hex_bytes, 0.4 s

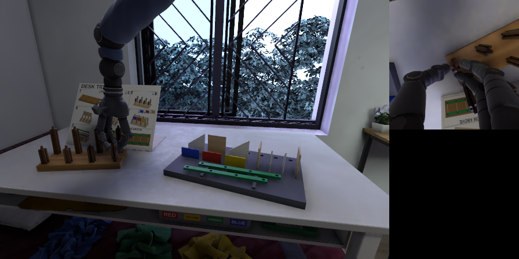R -281 283 679, -7 100 -1, -91 -6 41, 14, tips 0 -20 176, 15 21 178, -15 11 176. Base. Camera 367, 0 31 95, 100 -1 0

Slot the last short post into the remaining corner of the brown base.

8007F97FA800800800D3F8007E9807800800800800851815800800800
